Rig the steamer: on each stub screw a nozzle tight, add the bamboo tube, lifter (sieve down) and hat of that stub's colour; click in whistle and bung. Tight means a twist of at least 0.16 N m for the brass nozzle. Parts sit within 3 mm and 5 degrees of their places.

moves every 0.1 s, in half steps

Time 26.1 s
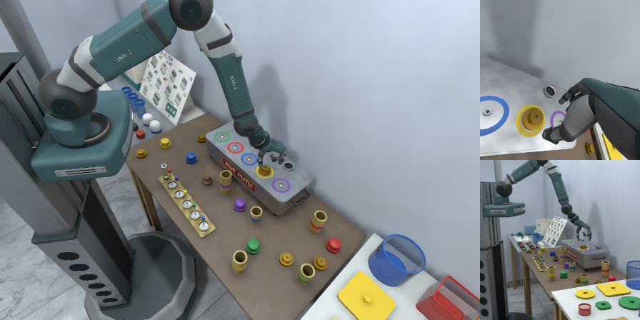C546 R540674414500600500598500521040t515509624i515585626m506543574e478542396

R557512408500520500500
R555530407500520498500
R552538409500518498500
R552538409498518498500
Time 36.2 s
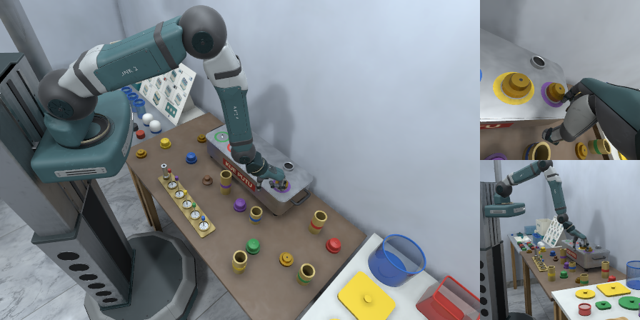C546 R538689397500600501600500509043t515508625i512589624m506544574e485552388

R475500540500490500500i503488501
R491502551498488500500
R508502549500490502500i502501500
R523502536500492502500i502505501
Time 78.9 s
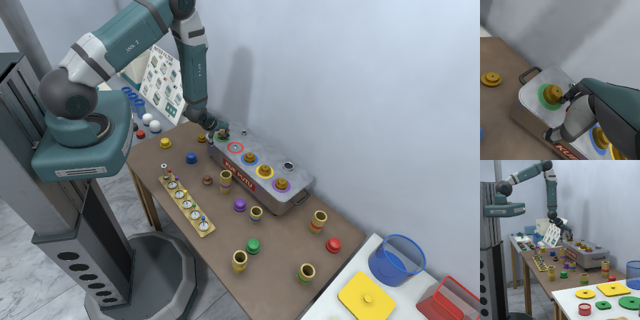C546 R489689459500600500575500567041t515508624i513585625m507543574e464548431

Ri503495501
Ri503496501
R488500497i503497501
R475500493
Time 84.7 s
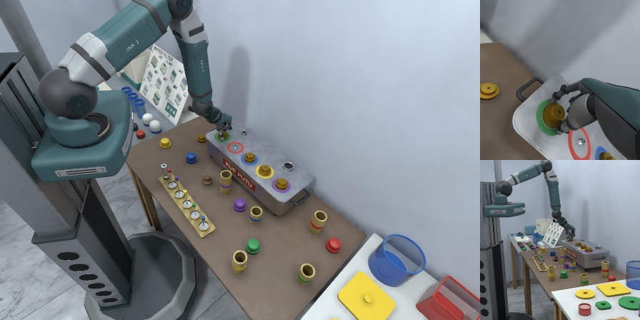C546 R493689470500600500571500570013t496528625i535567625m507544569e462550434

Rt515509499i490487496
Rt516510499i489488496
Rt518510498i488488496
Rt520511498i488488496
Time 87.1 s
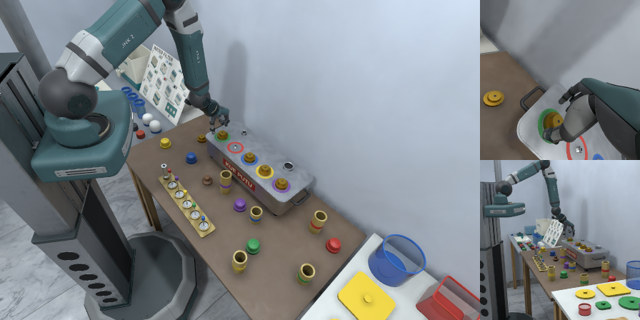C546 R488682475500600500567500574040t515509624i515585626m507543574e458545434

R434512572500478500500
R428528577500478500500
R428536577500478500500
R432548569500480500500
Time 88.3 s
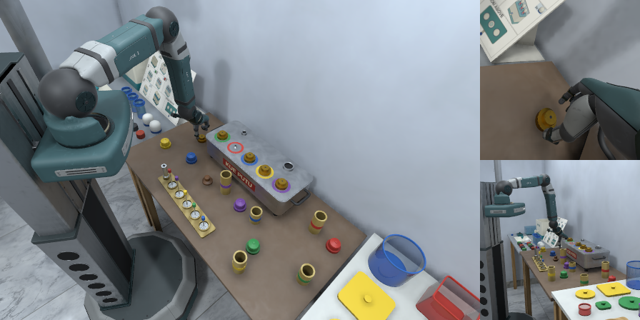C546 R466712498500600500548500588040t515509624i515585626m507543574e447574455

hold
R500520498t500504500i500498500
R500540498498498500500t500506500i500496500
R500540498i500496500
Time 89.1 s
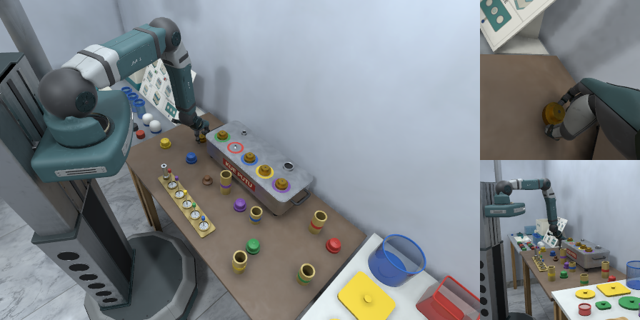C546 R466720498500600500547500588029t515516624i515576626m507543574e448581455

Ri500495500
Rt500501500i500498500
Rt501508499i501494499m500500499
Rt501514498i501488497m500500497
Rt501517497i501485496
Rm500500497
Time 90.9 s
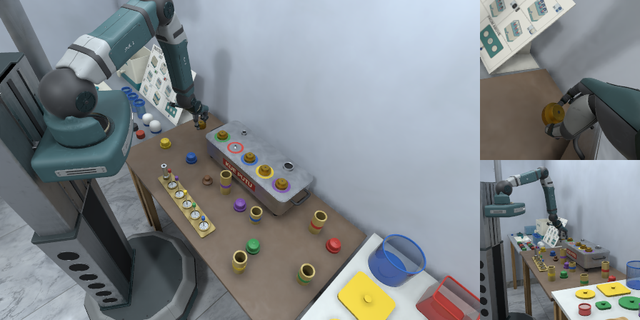C546 R466699498500600500547500588026t515517624i516573625m507544563e445558451

R524404474500508500500
R540422455500514500500
R556442440500518500500
R568466429500522500500
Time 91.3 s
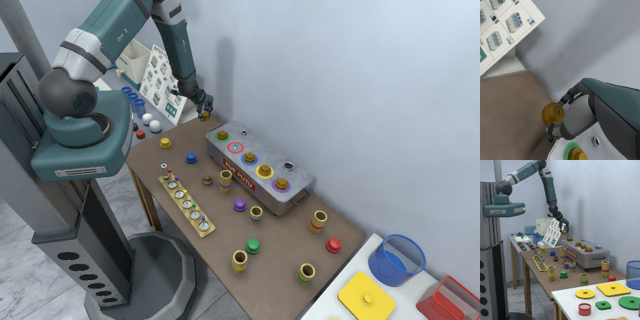C546 R474679489500600501555499584026t515517624i516573625m507544563e447542441

R574484424498522500500
R574494420498524500500
R574498420500524500500
R576500420500524500500
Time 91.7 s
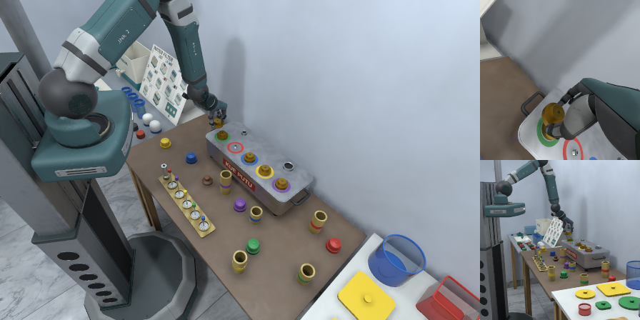C546 R487677475500600500567500574026t515518624i516573625m507544563e456540432

R575504418498524500500
R572512419500524500500
R567520426500522500500
R548528449500514500500
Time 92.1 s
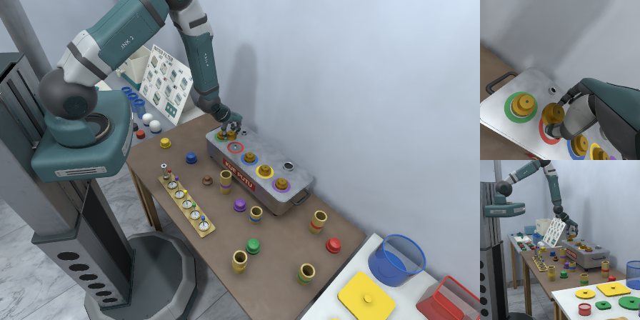C546 R504680457500600500580500559026t515518624i516573625m507544563e465542423

R526528473500508500500
R511518488
hold
hold
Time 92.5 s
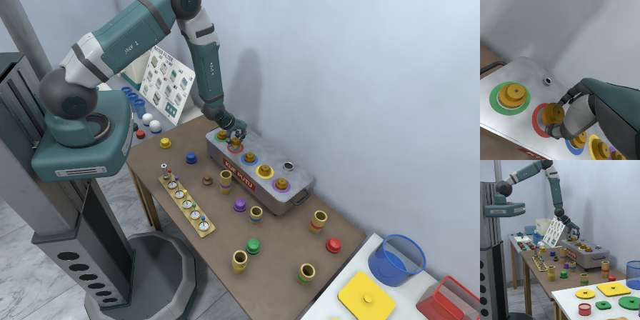C546 R507684454500600500583500556026t515518624i516573625m507544563e469545422

hold
R500504500
R500510500
R500512500
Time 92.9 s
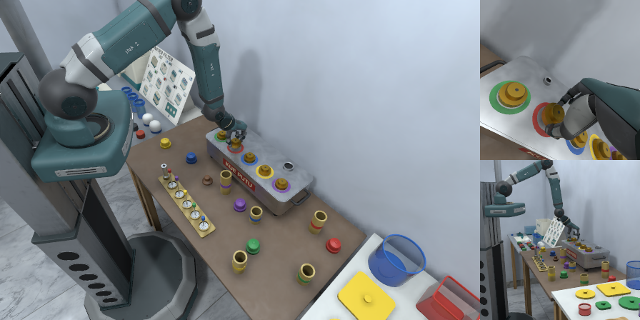C546 R507685453500600500583500556026t515518624i516573625m507544563e469546422

R500512498
R500512498
R500512500
hold
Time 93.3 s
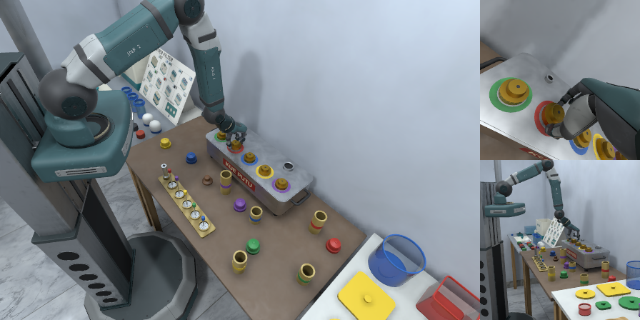C546 R507688453500600500583500556026t515517624i516573625m507544563e470549423

hold
R498502498t502512498i501488498
R495500497t500504500i500496500
R491502494t500499500i500501500
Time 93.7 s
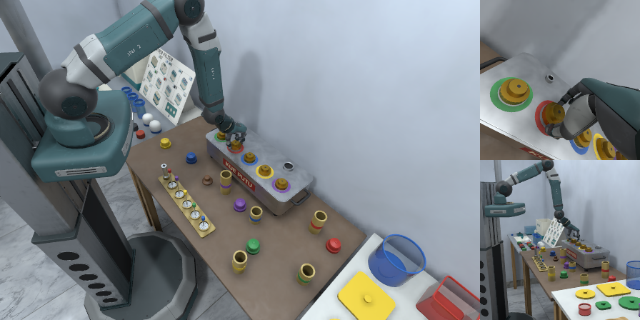C546 R507688453500600500583500556027t515518624i515574626m507544563e470549423

R488504487500500500500t500496500i500502500
R489508473500502500500t500493500i500503500
R492508461500506500500t500491500i500506500m500499505
R484506458500506502500i500504499m500499507
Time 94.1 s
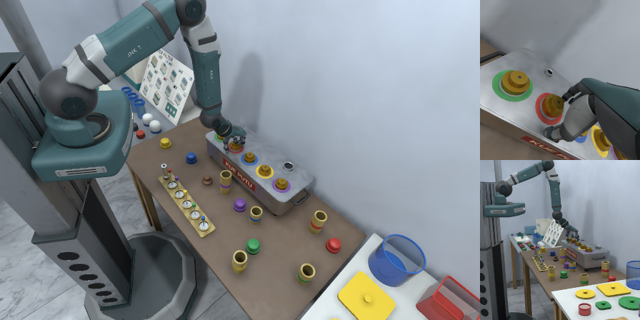C546 R506688449501600500584499555038t515512624i515586626m507544564e471549422

R474504460500504502500m500499507
R462502469m500500506
R455500482500498500500i501494500
R455500501500494500500i503491501m500501503
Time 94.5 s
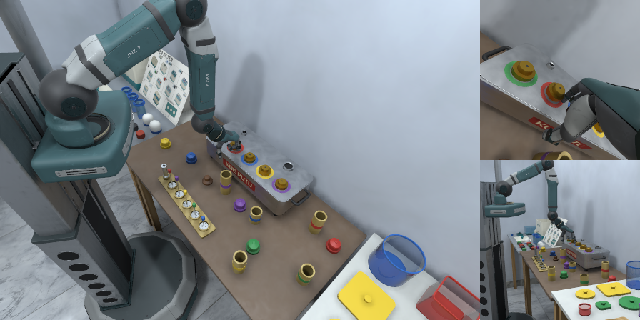C546 R499689442500600501585499553044t515508624i512590624m507543573e472548420

R459500520498490500500i505490501
R469502538498486500500i505495501
R486502546498488500500
R504502546500492502500i502506501
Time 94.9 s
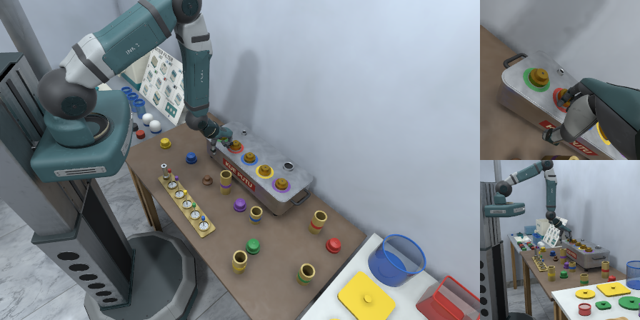C546 R493689448501600500581499559036t515508624i517574625m507544574e469548424

R520502541500494502500i501510501
R535502530500498500500i499514501
R543502517500504500500i498517501
R546502497500508502500i496516500
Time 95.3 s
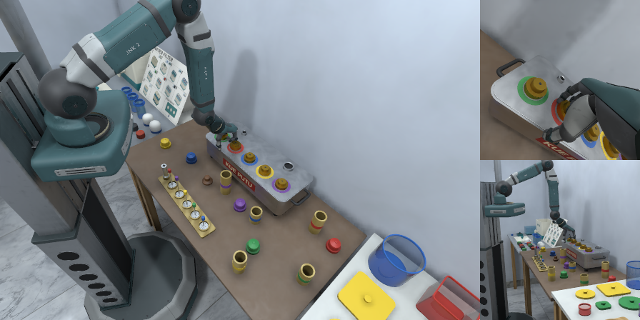C546 R499689454500600500580500560042t515508624i520587626m507544574e468549426

R541500478500510502500i495510499
R526500465500510500500i496502499
R512500462500510498500i497498499
R496500460500508500500i498495500
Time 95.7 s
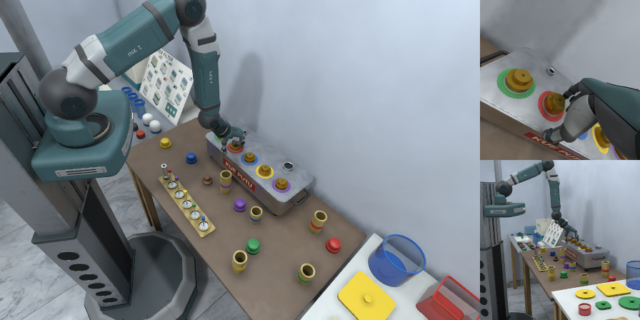C546 R504689447500600500584500554046t515508624i515594624m507544574e471549422

R481500463i499493500
R471500473i500491501
R462500486500498500500i501489501
R458500503500494500500i503488501
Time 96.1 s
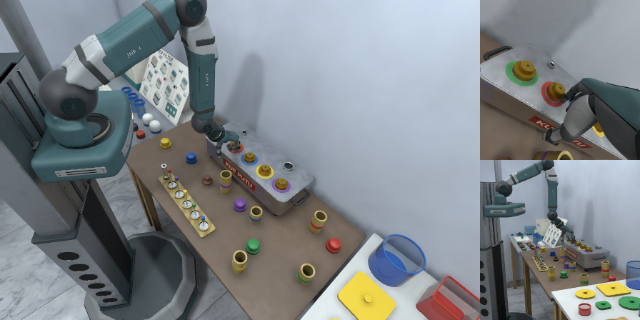C546 R499689442500600500585500553044t515508624i512590624m507544574e472548420

R461500520500490500500i503490501
R474500537498488500500i503496501
R489502543500488500500i503500501
R505500542500492500500i502504500
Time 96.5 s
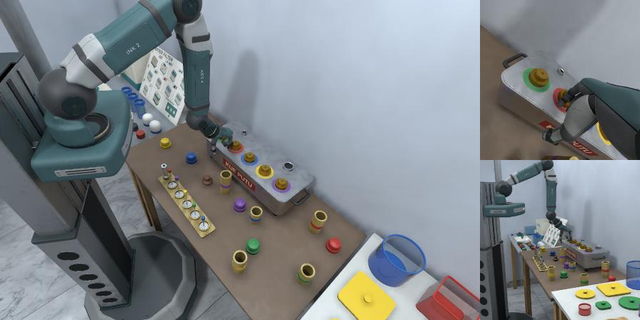C546 R494689447500600500581500558037t515508624i515576625m507544574e469548424

R518500539500494500500i501507500
R533500529500498500500i500511500
R543500519500502500500i499516501
R549500500502506500500i497520501
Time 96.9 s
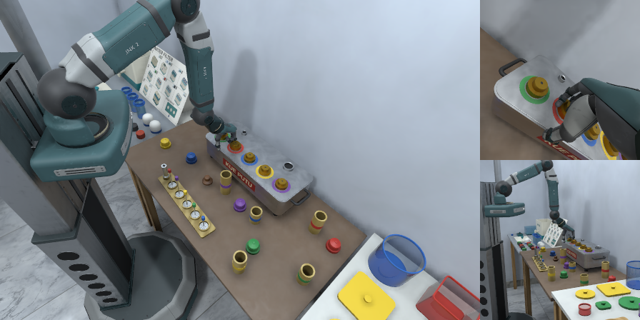C546 R498689454500600499580500560037t515508624i521576626m507544574e468549426

R547500479502510500500i495522500
R535502460500512500500i494510498
R515500458500510500500i495501499
R496498462500508500500i497497500
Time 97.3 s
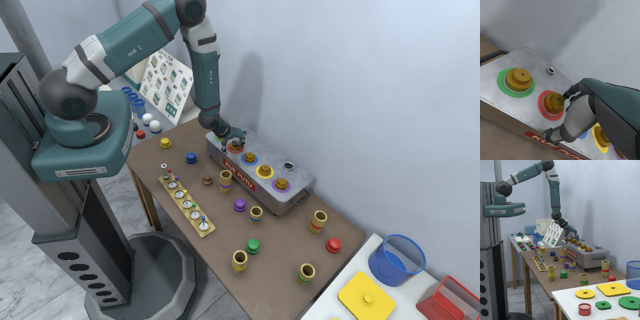C546 R504689448500600500584500555046t515508624i515595624m507544574e471549422

R485500466500506500500i498495500
R488500479i500493501
R493500492i501491501
Ri502491501
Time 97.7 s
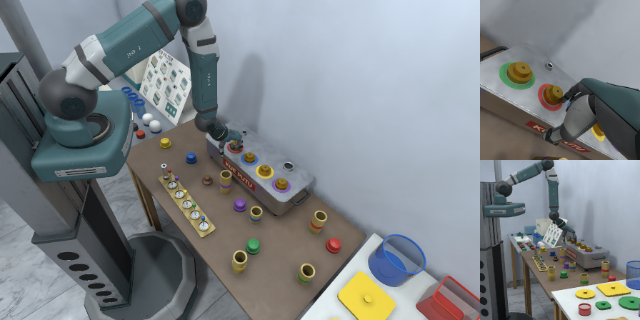C546 R502689443500600500585500552044t515508624i512591625m507544574e472549420

Ri502492501
R496500499i503491501
R482500498500498500500i503492501
R466500497500496500500
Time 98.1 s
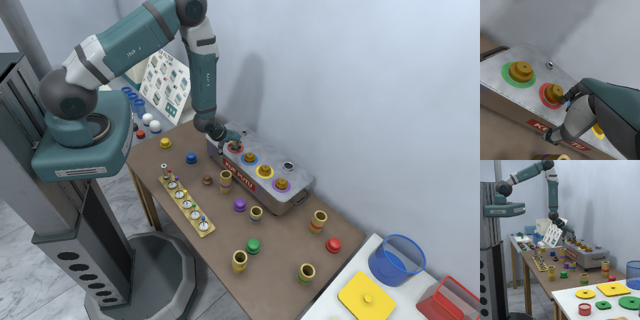C546 R500689442500600500585500552041t515508624i513585625m507544574e472548420

R459500508500492500500i504494500
R463500521498490500500i504497500
R476502534500488500500i503501500
R489502541500490500500i502504500
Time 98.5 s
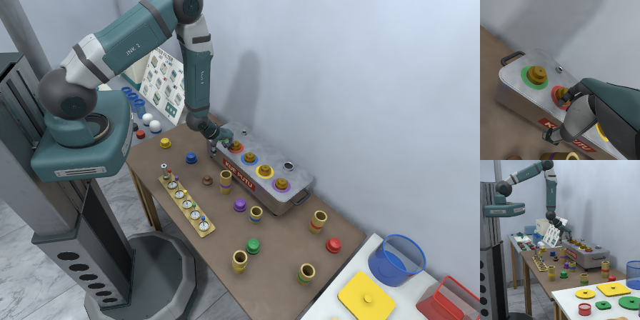C546 R494689446500600500582500558037t515508624i517576625m507544574e470548423

R506500540500492500500i501507501
R520500539i500509501
R533500529i499512501
R541500519500502500500i499516500
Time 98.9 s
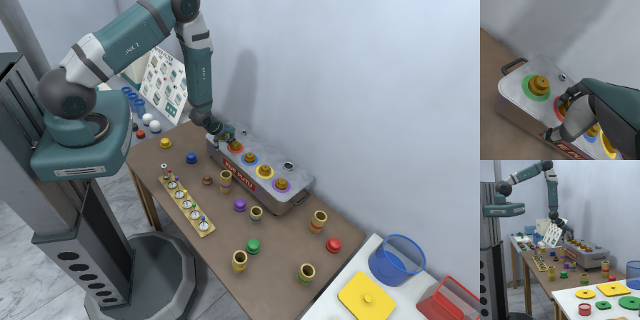C546 R497689453500600500580500561036t515508624i520575626m507544574e468549426

R533500507i497518499
Ri496515499
Ri496506499
R503500497i496501499
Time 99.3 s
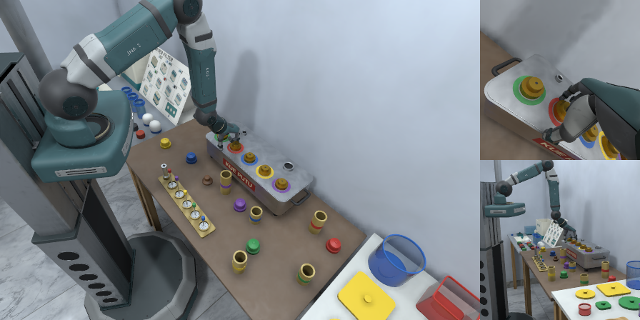C546 R500689453500600500580500560046t515508624i517594625m507544574e469549425

R505500497500502500500i496498499
R517500487500504500500i496496500
R525500481500508500500i497494500
R517500485i498492501
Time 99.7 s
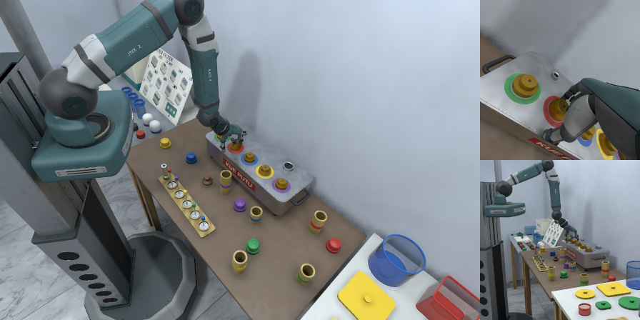C546 R503689451500600500582500557045t515508624i513593624m507544574e470549424

Ri499490501
Ri500490501
Ri501490501
Ri501489500
R499500496i502488500
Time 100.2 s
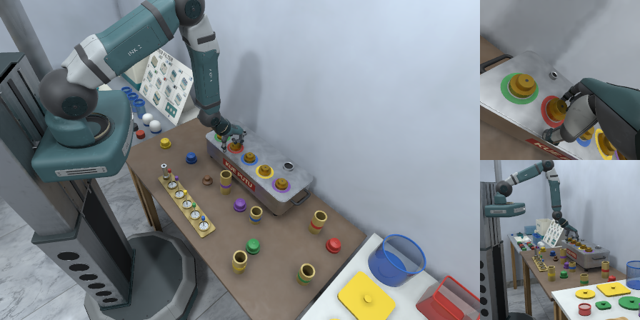C546 R504689451500600500582500557044t515508624i513590625m507544574e470549423

hold
R499500485500502500500i501488500
R500500469500506500500i501487500
R500500469500506500500i501486500
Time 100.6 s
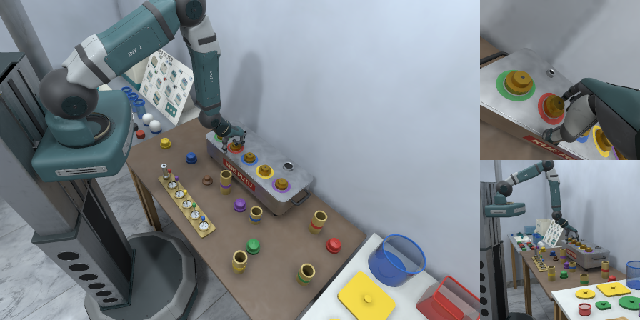C546 R505689449501600500584499555044t515508624i515590625m507544574e471549422

Ri501485500
Ri501484500
Ri502486500
Ri502486500
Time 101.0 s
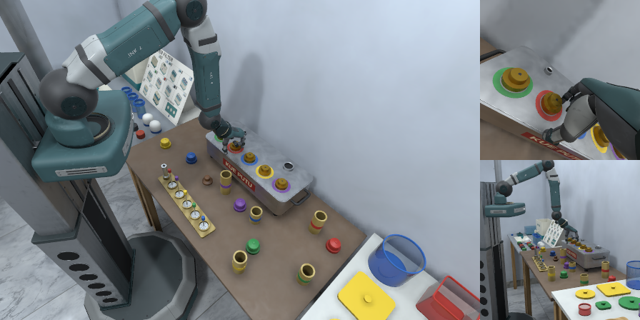C546 R505689447501600500584499554042t515508624i514586625m507544574e472549421

R488500487500502502500i502486500
R482500480
R482502472500502502500
R485502466500504502500i502484499
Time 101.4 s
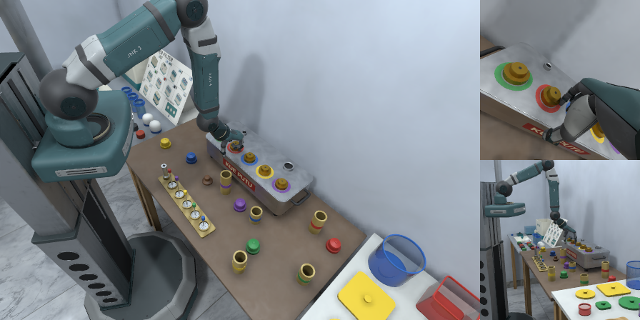C546 R503689442500600500586500552038t515508624i515577625m507544574e472549420

R473500474500502500500
R450498483500496500500i500505500
R440500505500490500500i499511501
R446500533500484500500i499512501
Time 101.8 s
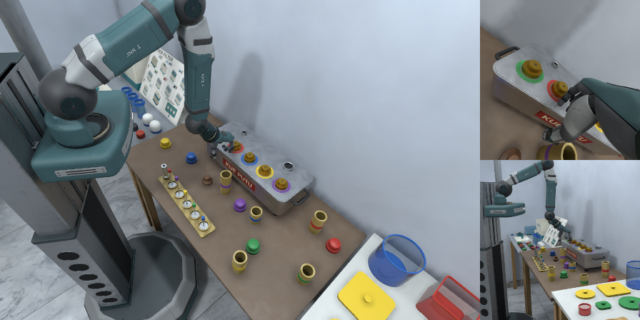C546 R493689441500600500583500555039t515508624i515580625m507544574e471548421

R469500557500482500500
R497500569500486500500
R527500563500492502500
R551500548500498500500
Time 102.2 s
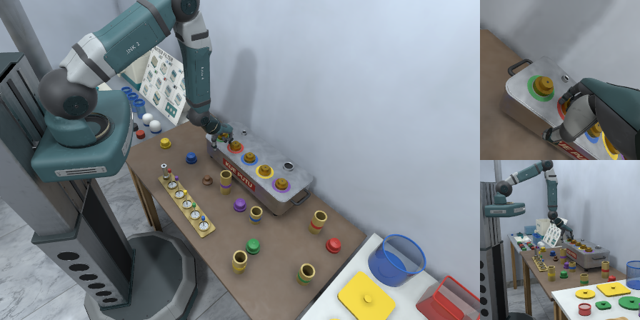C546 R495689454500600500578500562041t515508624i515585626m507544574e467548427

R567500521500506500500
R569500492500512500500
R553498483502512500500
R525498489
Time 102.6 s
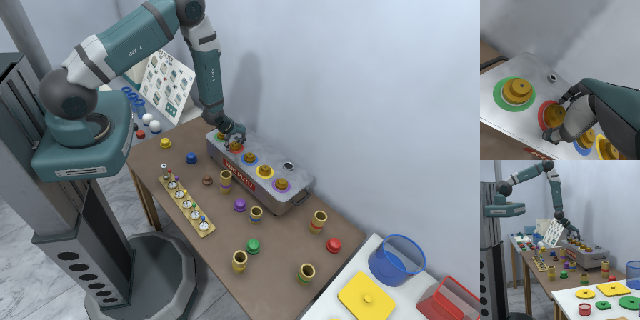C546 R507689454500600500583500556041t515508624i515585626m507544574e470550424

hold
R500500498
hold
hold
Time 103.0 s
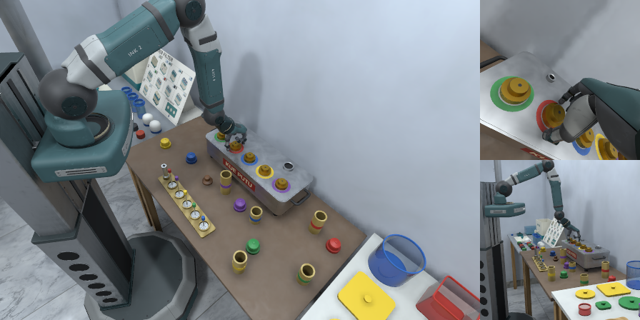C546 R507689453500600500583500556041t515508624i515585626m507544574e471550424

Rt500506500i500496500
hold
Ri500496500
Rt501504500i500496500
